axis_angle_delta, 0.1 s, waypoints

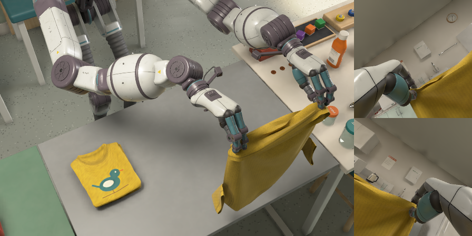R 1111 -65 470, 71 -2 -71, 71 -2 71, 0, tips 22 52 152, 29 72 154, 5 69 154. L 1120 224 469, 70 -2 -71, -71 3 -70, 0, tips 21 -50 152, 29 -70 154, 6 -68 153. Base. Camera 1600 -558 1432, -53 33 -78, 53 85 -1

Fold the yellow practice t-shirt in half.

right position: 0.0 0.0 0.2; rotation: -0.22 0.97 -0.07 0.6; thumb: 0.4 2.7 -1.3; index: 0.0 -2.1 -0.9; middle: 0.1 -0.8 -0.4
left position: 0.1 0.0 0.1; rotation: 0.14 -0.99 -0.07 0.4; thumb: 0.5 -2.7 -1.2; index: 0.1 2.0 -0.8; middle: 0.0 0.7 -0.3
base: 0.1 0.0 0.0
